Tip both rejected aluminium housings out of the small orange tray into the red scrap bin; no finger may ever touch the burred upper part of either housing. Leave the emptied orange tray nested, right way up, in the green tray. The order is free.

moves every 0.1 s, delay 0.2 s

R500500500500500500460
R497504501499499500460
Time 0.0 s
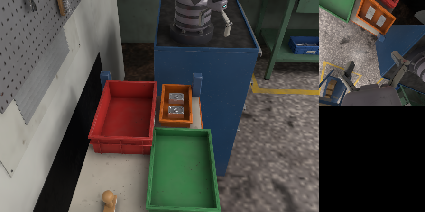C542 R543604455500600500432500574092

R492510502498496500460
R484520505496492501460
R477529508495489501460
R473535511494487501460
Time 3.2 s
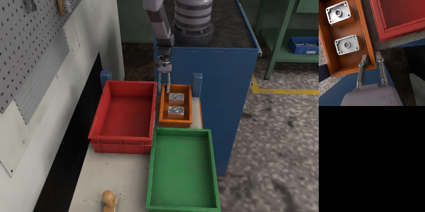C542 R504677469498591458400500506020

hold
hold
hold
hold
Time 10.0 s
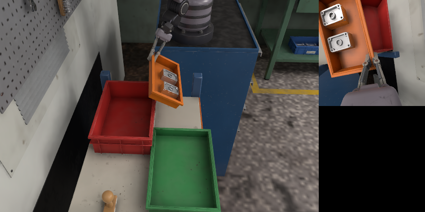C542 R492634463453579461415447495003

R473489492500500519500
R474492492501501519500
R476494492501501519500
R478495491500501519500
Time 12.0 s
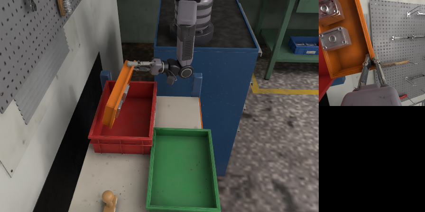C542 R476630442408475472531407482003

R503500497
R501501499500500502500
hold
R500500500
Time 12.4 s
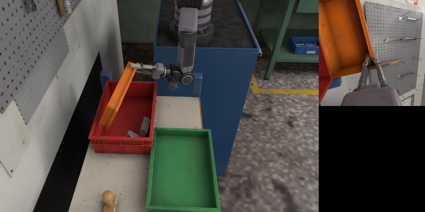C542 R478631440410466472540411480003

hold
hold
R502496501498500496500
R504492502497500490500
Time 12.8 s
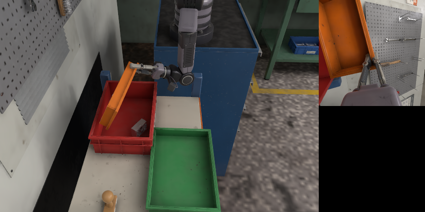C542 R478631440410466472540411480003

R505489502495500486500
R506489501494500484500
R507490500494499483500
R508492498494498483500
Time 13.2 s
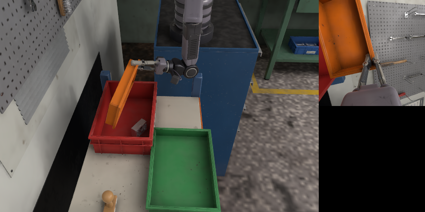C542 R479628440406479473526405484003

R508495496493499483500
R508498494493499483500
R508500492494499483500
R508501490494498483500
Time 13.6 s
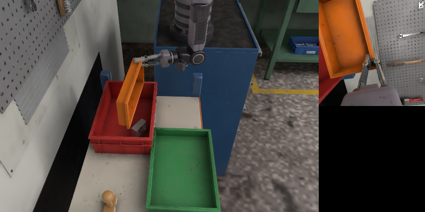C542 R483625439404502472500400493003

R508503489494498483500
R508505487495498482500
R508507486495498482500
R509509485495498483500
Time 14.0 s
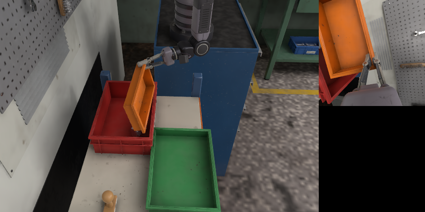C542 R486626435408524469475403500003

R509510485495498483500
R509511484495498482500
R509513483495498482500
R509514482495499482500
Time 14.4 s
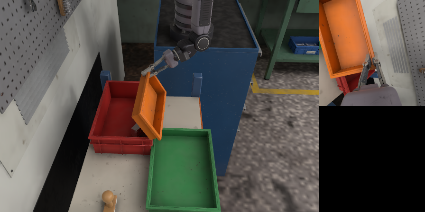C542 R490630429418545464451413504003

R510515481496499481500
R510516481496498481500
R510518481496498482500
R510519481497499482500
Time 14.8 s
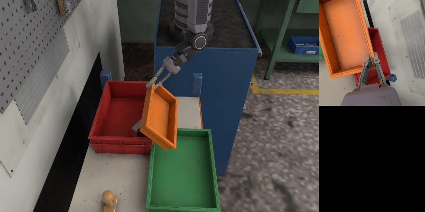C542 R495637421434563459429430507003

R510520480498499481500
R511520480498499481500
R511521481498499482500
R510522481498499482500
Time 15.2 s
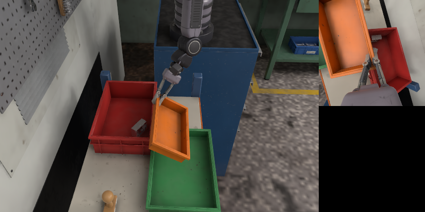C542 R499645413454577456413452507003

R510525481499500481500
R509527482500500481500
R508529483500500482500
R506530486501500484500
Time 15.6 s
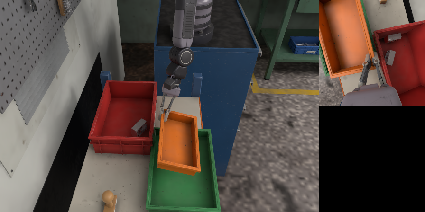C542 R503656405476586455403477507003

R503531490501500488500
R502528493500499493500
R500523495499499496500
R499518496499499498500
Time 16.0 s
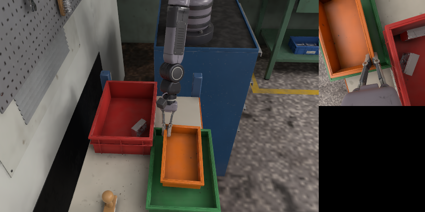C542 R505669401494591458400496506003

R499513497
R499508498
R499505499
hold
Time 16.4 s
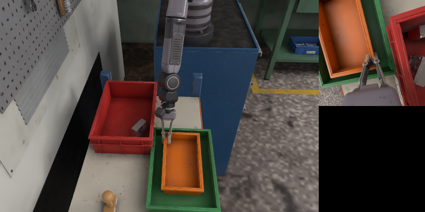C542 R505676400497590457400499505003

hold
R500500500
hold
hold
hold
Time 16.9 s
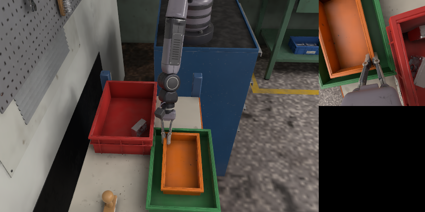C542 R505676400497590457400499505003

R500500499500500500514
hold
hold
R500500500
hold
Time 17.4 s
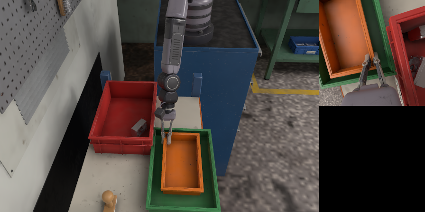C542 R505676400497590457400499505005

hold
R500497499
R500490498
R500480498
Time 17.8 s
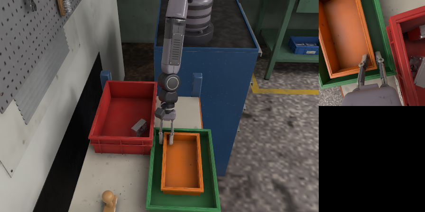C542 R505676400497590457400499505020

R500468499501499499500
R501459502502499499500
R501458508505500500500
R501463513507500500500
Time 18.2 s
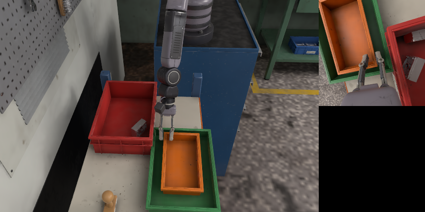C542 R505667399498591458400500505020

R500471514508500499500
R500480512507500499500
R500490507504500500500
R500497502
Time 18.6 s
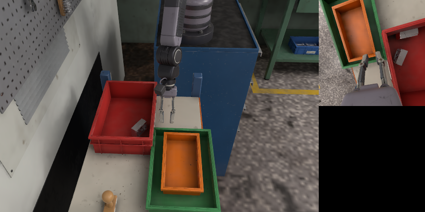C542 R505652404498594466400500504020

hold
hold
hold
hold
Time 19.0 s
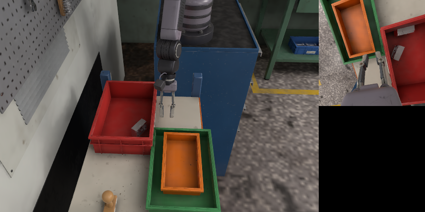C542 R505649406498595469400499505020

hold
hold
hold
hold
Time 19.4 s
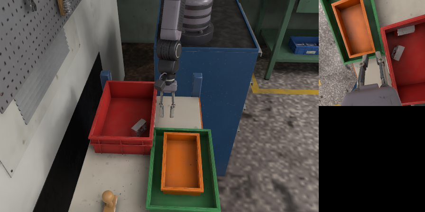C542 R505649406498595469400499505020

hold
hold
hold
hold
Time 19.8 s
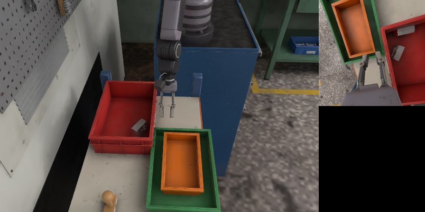C542 R505649406498595469400499505020

done
